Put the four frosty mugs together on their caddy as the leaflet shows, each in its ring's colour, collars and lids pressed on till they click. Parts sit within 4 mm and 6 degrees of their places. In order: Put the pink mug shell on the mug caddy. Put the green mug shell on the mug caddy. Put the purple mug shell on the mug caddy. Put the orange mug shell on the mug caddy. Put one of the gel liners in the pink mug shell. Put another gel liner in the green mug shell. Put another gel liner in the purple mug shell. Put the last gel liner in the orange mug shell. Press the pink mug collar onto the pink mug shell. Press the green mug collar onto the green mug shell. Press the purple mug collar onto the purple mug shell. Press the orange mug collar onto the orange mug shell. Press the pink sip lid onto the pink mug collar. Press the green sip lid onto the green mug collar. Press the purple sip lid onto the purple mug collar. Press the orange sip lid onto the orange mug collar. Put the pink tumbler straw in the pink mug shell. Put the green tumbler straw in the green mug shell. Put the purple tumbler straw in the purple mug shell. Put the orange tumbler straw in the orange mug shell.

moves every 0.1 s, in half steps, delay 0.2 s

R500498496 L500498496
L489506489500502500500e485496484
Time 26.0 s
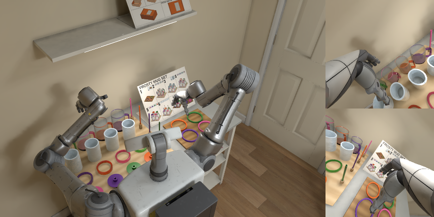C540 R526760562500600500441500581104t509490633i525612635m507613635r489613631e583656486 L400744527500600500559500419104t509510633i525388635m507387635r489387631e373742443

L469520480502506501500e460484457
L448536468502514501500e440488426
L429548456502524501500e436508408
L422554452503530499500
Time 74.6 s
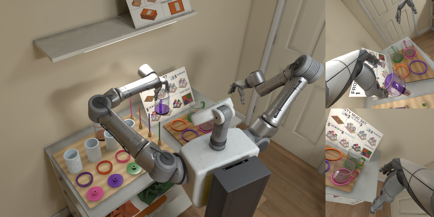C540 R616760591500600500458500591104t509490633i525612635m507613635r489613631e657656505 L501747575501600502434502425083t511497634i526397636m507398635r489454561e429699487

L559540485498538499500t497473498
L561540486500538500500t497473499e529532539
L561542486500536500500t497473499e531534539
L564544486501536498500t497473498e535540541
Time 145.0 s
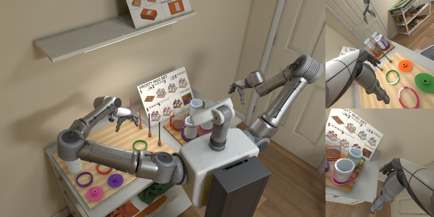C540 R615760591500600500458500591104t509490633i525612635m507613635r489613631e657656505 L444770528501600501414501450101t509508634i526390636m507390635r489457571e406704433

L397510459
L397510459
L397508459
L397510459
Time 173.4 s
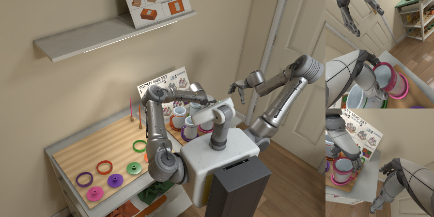C540 R616760591500600500458500591104t509490633i525612635m507613635r489613631e657656505 L575788587499600502414500450089t510501633i526396635m507396635r489454560e488709521

Lt499506500i499497501r500501506
Li499498500m500497500r500501507
L498494496t500499500m500501500r500501506
L495474497r500501505
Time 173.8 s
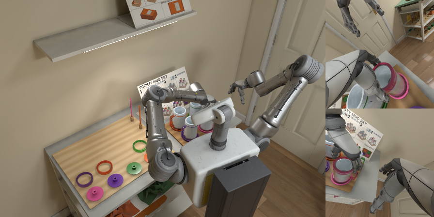C540 R616760591500600500458500591104t509490633i525612635m507613635r489613631e657656505 L575787587499600502414500450102t509508634i526391636m507389635r489455564e488709521

L489452492t500503499i500494498m500498500r500501504e492474494
L470446484m500497500
L450450474
L425462467i500496499
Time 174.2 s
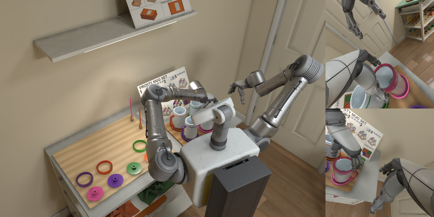C540 R616761591500600500458500591104t509490633i525612635m507613635r489613631e657656505 L574783587499600502414500450099t509507634i525394637m507390635r489456570e487706520

L407474462498500499500e416474470
L398482458e409480463
L396482457e408484457
L394484455e410490454
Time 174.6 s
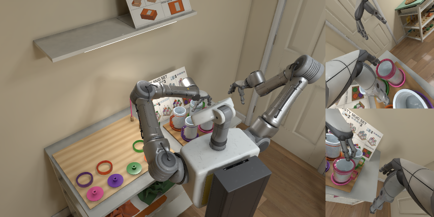C540 R616760591500600500458500591104t509490633i525612635m507613635r489613631e657656505 L557774580500600502414501449104t509510633i525388635m507388635r489456571e467696512

L396482457496500499500e412496451
L396484457e415502448
L396484457e418504443
L394486455e422506438
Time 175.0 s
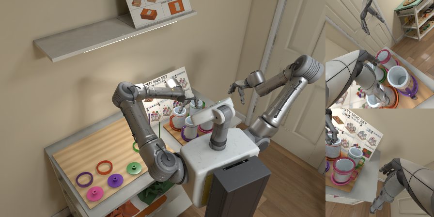C540 R616760591500600500458500591104t509490633i525612635m507613635r489613631e657656505 L535770572501600501414501449104t509510633i525387635m507388635r489456571e448694501

L396486457e425508436
L396492457497502500500e429512433
L394498455e435516432
L394508455e439520430
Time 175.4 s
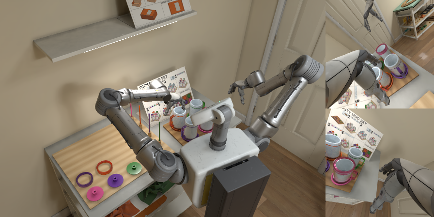C540 R616760591500600500458500591104t509490633i525612635m507613635r489613631e657656505 L513767563501600501414501449104t509510633i525387635m507388635r489456571e431694487

L396514457e443524431
L396520457e449526433
L398524458e455526432
L410538461e465532446
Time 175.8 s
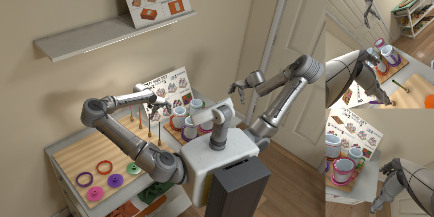C540 R616760591500600500458500591104t509490633i525612635m507613635r489613631e657656505 L494769555501600501413501450104t509510633i525387635m507388635r489456571e422697475

L424556466e471538458
L440578475e478542475
L452594481e484548489
L463598484500500500500e488550496
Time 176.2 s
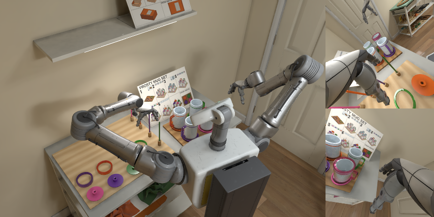C540 R616760591500600500458500591104t509490633i525612635m507613635r489613631e657656505 L476777547501600500413501450104t509510633i525387635m507388635r489456571e413703462

L467590484e491548499
L475568487
L484544489
L490524493
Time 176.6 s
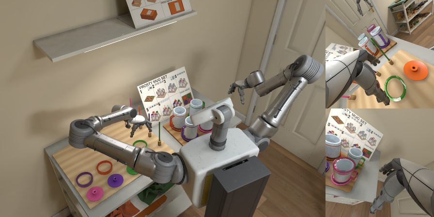C540 R616760591500600500458500591104t509490633i525612635m507613635r489613631e657656505 L466799544501600500413501450104t509510633i525387635m507388635r489456571e410715460

L495512497
hold
L501500498
hold
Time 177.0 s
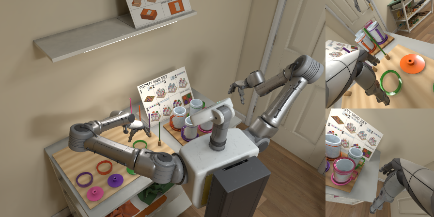C540 R616760591500600500458500591104t509490633i525612635m507613635r489613631e657656505 L464804543501600500413501450104t509510633i525387635m507388635r489456571e410717459

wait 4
L501500498
hold
L502498497
hold
L501498498
hold
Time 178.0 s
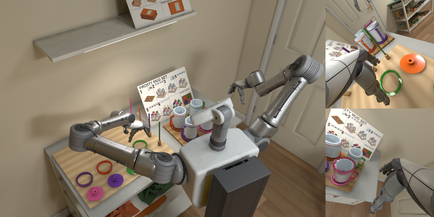C540 R616760591500600500458500591104t509490633i525612635m507613635r489613631e657656505 L464804543501600500413501450104t509510633i525387635m507388635r489456571e410717459

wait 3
L500520497
L500544497
L500556497e505530521
L498554499
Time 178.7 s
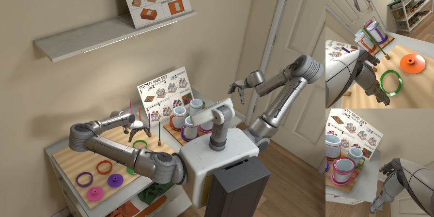C540 R616760591500600500458500591104t509490633i525612635m507613635r489613631e657656505 L464805543501600500413501450104t509510633i525387635m507388635r489456571e410718460

L500544497
L502532497
L501524498
L500522497
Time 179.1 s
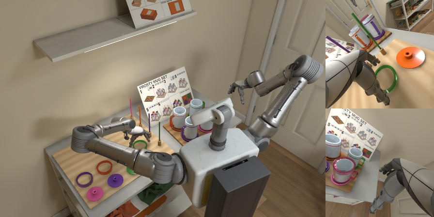C540 R616760591500600500458500591104t509490633i525612635m507613635r489613631e657656505 L464817543501600500413501450104t509510633i525387635m507388635r489456571e410724463

L500512497
hold
L501498498
hold
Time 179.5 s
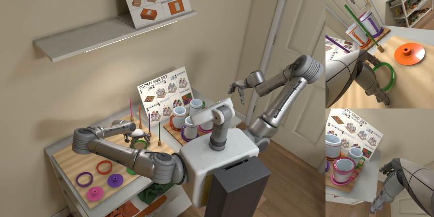C540 R615760591500600500458500591104t509490633i525612635m507613635r489613631e657656505 L464821543501600500413501450104t509510633i525387635m507388635r489456571e411727463

Lt501495501i500502501m500501500
Lt501492501i500506501m500505500
Lt502489501i500509501m500508500
Lt502490500i501509500m500510500
Lt500499500i501494498m500499500
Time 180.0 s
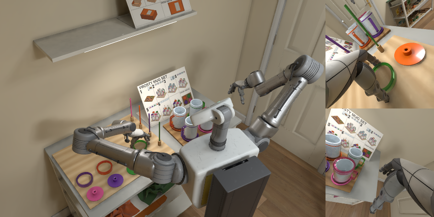C540 R616760591500600500458500591104t509490633i525612635m507613635r489613631e657656505 L464821543501600500413501450093t510503634i525395637m507392635r489456571e411727463

Lt500488502i500499500m500503501r500500499
Lt500476501i499506502m500509500r500500497
Lt502463497i499518502m500520498
Lt502466497i499518502r500500497
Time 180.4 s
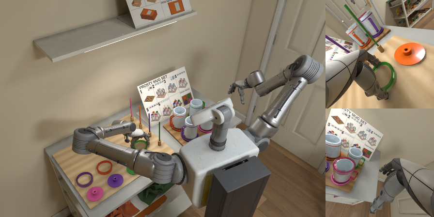C540 R616760591500600500458500591104t509490633i525612635m507613635r489613631e657656505 L464821543501600500413501450087t511497635i526392636m507395636r489456570e411727463

Lt501467497r500500497
Lt501466497i499514502r500500497
Lt501466497m499517499r500500497
Lt501466497r500499497
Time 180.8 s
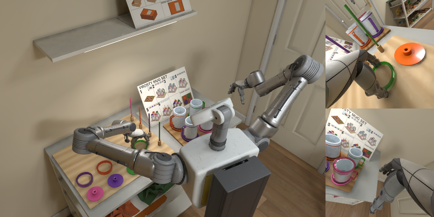C540 R616760591500600500458500591104t509490633i525612635m507613635r489613631e657656505 L464821543501600500413501450084t511497634i526396637m507397635r489456567e411727463

L500494497t501466497r500499497
L501474498t501466497r500499497
L504448501t501466497
L509422504t501466497r500499498e501456496
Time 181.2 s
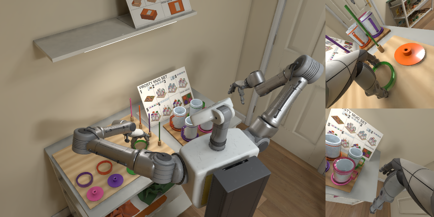C540 R616760591500600500458500591104t509490633i525612635m507613635r489613631e657656505 L464819543501600500413501450084t511497634i526395637m507397635r489455562e410726463

L514404508t501466497e504446501
L520394514t501466497r500499499e506448502
L524394514t501466497e510450507
L526394516t501466497
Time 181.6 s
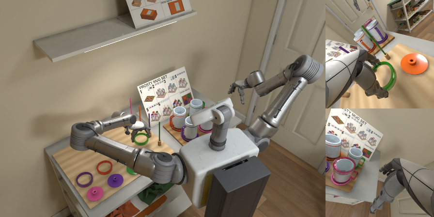C540 R616760591500600500458500591104t509490633i525612635m507613635r489613631e657656505 L467801545501600501413501450084t511497634i526395637m507397635r489454560e411715462

L526394516t501466497
L527394517t501466497
L528396519t501466497e519456518
L536414525t501466497e524460529
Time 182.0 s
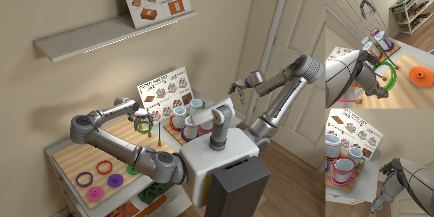C540 R616760591500600500458500591104t509490633i525612635m507613635r489613631e657656505 L472781549501600501413501450084t511497634i526395637m507397635r489454560e412707462

L548436533t501466497i498514501e529470542
L564464545t501466497e535484561
L579482555t501466496e545492575
L587496561t501466497e554498584
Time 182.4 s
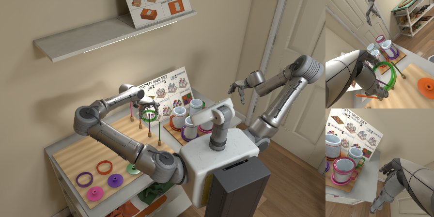C540 R616760591500600500458500591104t509490633i525612635m507613635r489613631e657656505 L482765557501600500413501450084t511497634i526396636m507397635r489454560e419698470

L588502562t500466497e558502585
L587506561t500467497e562506582
L588510559t500466497m501518499e567508579
L590512560t500466497e571516577
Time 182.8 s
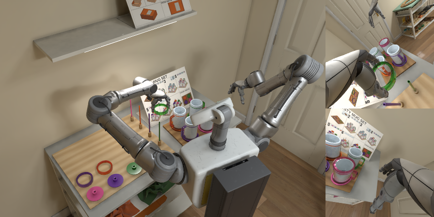C540 R616760591500600500458500591104t509490633i525612635m507613635r489613631e657656505 L501765570501600499413500450084t511497634i526395636m506397635r489454560e431697488

L588512562t500466497e576518573
L587514561t500466497e579518568
L587514561t500466497e583526566
L587512561t500466497e590528563
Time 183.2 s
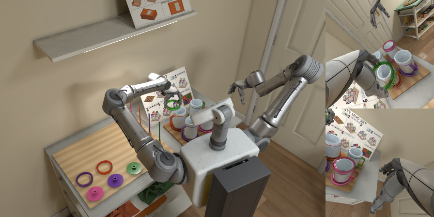C540 R616760591500600500458500591104t509490633i525612635m507613635r489613631e657656505 L520768584501600499413500450084t511497634i526396636m507396635r489454560e447700503

L587514561t500466497e596530558
L586512562t500466497
L586512562t500466497
L584512558t500466497
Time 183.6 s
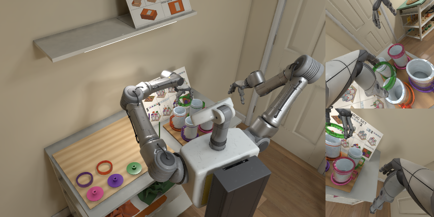C540 R616760591500600500458500591104t509490633i525612635m507613635r489613631e657656505 L539771597501600499413500450084t511497634i526396636m507396635r489454560e467706515

L577512554t500466497
L557510540t500466497e603532523
L538506526t500466497
L520502514t500466497
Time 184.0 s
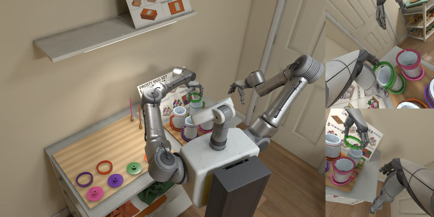C540 R616761591500600500458500591104t509490633i525612635m507613635r489613631e657656505 L555773609501600499413500450084t511497634i526396636m507396635r489454560e490714522

L509500504t500467497i499513502
Lt500467497
Lt499467497
Lt499467497
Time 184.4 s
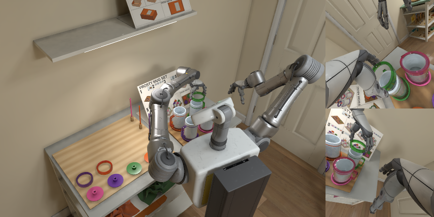C540 R616760591500600500458500591104t509490633i525612635m507613635r489613631e657656505 L558774611501600500413501450084t511497634i526395636m507396635r489454560e495716522

Lt499467497
Lt499467497
L498498496t500467497
Lt500467497
Lt500467497m499518499
Lt500467497
Lt500467497
Lt500467497
Lt499467497
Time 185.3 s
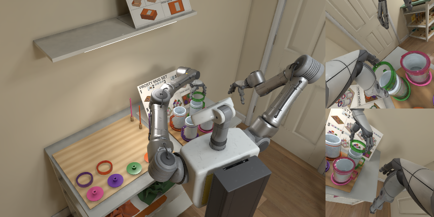C540 R616760591500600500458500591104t509490633i525612635m507613635r489613631e657656505 L558774612501600500413501450084t511497634i526395636m507396635r489454560e495716522

Lt499467497
Lt499467497m500518499
Lt499467497
L497496493t499467497
Lt499467497
Lt499467497
Lt499467497
Lt499467497
Lt499467497
Lt499467497e503524502
Lt499467497e499544504
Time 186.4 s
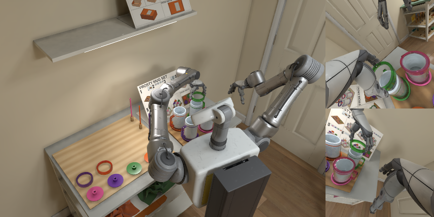C540 R616760591500600500458500591104t509490633i525612635m507613635r489613631e657656505 L558774611501600500413501450084t511497634i526395636m507396635r489454560e495716522

Lt499467497e501562506
Lt499467497e510560502
Lt499467497e516558501
Lt499467497e523564502
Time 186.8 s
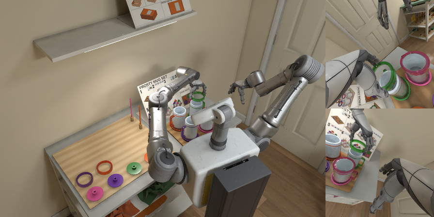C540 R616760591500600500458500591104t509490633i525612635m507613635r489613631e657656505 L558773611501600500413501450084t511496634i526395636m507396635r489454560e493723523

L499500494t499467497e532562500
Lt499467497e538550498
Lt499467497e542544495
Lt499467497
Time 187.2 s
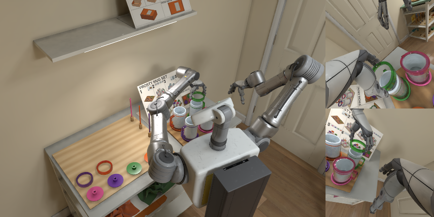C540 R616760591500600500458500591104t509490633i525612635m507613635r489613631e657656505 L558773611501600500413501450084t511496634i526395636m507396635r489454560e497737522

Lt499467497
Lt499467497
Lt499467497
Lt499467497
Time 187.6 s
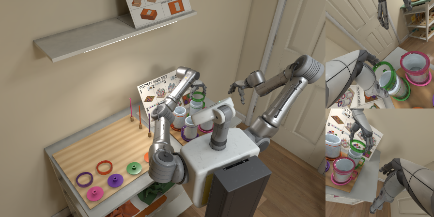C540 R616760591500600500458500591104t509490633i525612635m507613635r489613631e657656505 L558774611501600500413501450084t511496634i526395636m507396635r489454560e500741522

L498506496t499467497
L495526497500500503500t499467497e501502498
L494540498502500504500t499467497e495506497
L493540500t499467497e492502497
L495534497502500501500t499467497e494502498
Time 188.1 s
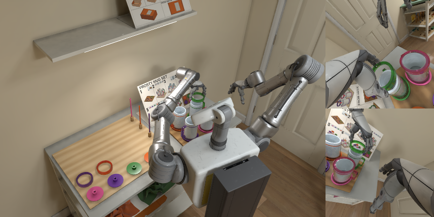C540 R616760591500600500458500591104t509490633i525612635m507613635r489613631e657656505 L557776611500600500413500450084t511496634i526395636m507396635r489454560e499741522

L496526495t499467497e498502499
L498520496t499467497
L500516497t498467497e504496498
L501518496t498467497e503496500
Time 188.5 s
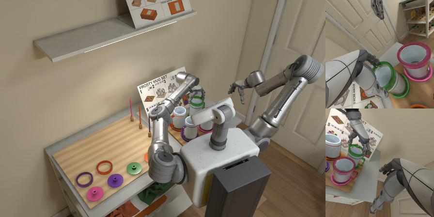C540 R616760591500600500458500591104t509490633i525612635m507613635r489613631e657656505 L556784612499600501413499450084t511496634i526395636m507396635r489454560e497743522

L498516496t498467497e503498500
L496514495t498467497i498513502e507502500
L496514495t498467497e507502497
Lt498468497i498514502
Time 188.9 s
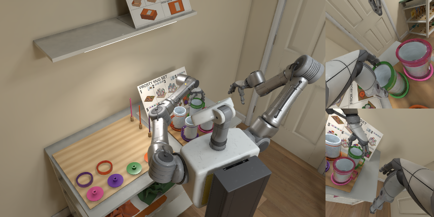C540 R616760591500600500458500591104t509490633i525612635m507613635r489613631e657656505 L557788612499600502413500450084t511496634i526395636m507396635r489454560e496742522

Lt498468497m501519500
Lt498468497
L498508496t498468497
L498500496t498468497
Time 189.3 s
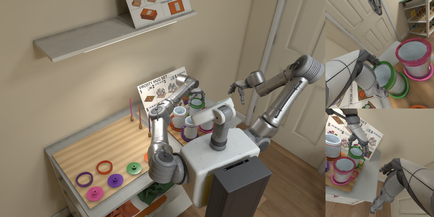C540 R616760591500600500458500591104t509490633i525612635m507613635r489613631e657656505 L557788612499600502413500450084t511496634i526394636m507396635r489454560e496742522

L499494494t498481499i499509501m500512500e503486502
Lt500497500i500501500m500502500
Lt500501500i500499500m500499500
hold
